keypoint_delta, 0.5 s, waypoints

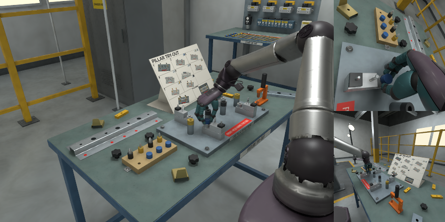R 149 529 963, -1 100 0, -97 -1 -25, 18, tips 15 30 124, 24 63 126, 6 62 125, -10 43 56, -22 42 51. Base. Camera 591, -2 45 89, 100 4 0

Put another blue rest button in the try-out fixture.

R462451475517500506485501498t500493500i501509500m500509500r500498505l500498504 B500500500
